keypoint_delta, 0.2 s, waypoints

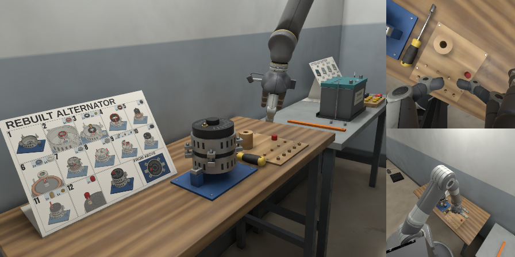R 260 322 1035, -13 99 8, 28 -4 96, 25, tips 0 -26 158, 30 124 157, 0 23 160, -30 125 157. Base. Camera 433, -2 31 95, 100 7 0

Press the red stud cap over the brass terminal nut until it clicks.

R507511519508501489505502499t500500500i500500500m500500500r500500500 B500500500
